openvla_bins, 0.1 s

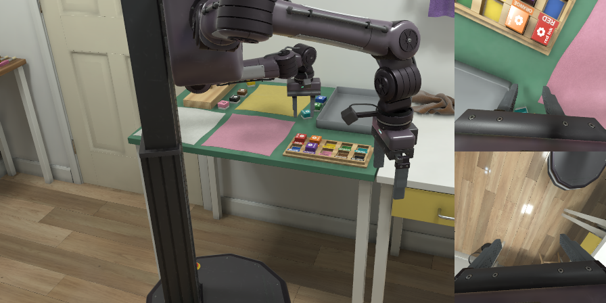R 329 52 1083, 7 87 49, -7 -48 87, 110. L 263 -132 1828, 7 87 48, -99 2 11, 45. Base. Camera 862, -7 -87 -49

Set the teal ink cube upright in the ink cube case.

128 128 128 128 128 128 255 131 120 141 128 117 121 105 128 128 128
